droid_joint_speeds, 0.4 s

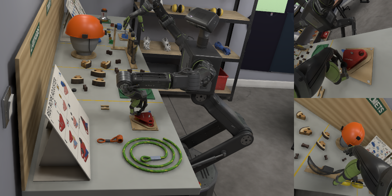R joints 123 67 -74 113 -89 104 -130, 395 -304 1081, 0 1 -100, 100 -9 0, 96, tips 15 -12 123, 21 106 124, 4 106 125, -13 107 122, -28 104 102. L joints 119 62 -125 62 133 -115 -134, 398 463 888, 1 -3 -100, 71 70 -1, 10, tips 19 -29 107, 18 -63 108, 6 -45 63, -10 -43 56, -22 -42 51. Torso joints 261. Base. Camera 570 1848 1659, -13 -89 -44, -99 9 12

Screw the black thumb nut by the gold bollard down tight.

[0.00, 0.00, 0.00, 0.00, 0.00, 0.00, 0.00, 0.00, 0.000, 0.000, 0.000, 0.000, 0.000, 0.000, 0.000, 0.000, 0.000, 0.000, 0.000, 0.000, 0.000, 0.000, 0.000, 0.24, -0.27, -0.56, 0.08, -0.03, -0.01, -0.83, 1.00, 0.000, 0.000, 0.000, 0.000, 0.000, 0.000, 0.000, 0.000, 0.000, 0.000, 0.000, 0.000, 0.000, 0.000, 0.000, -0.001, 0.000, 0.000, 0.000]
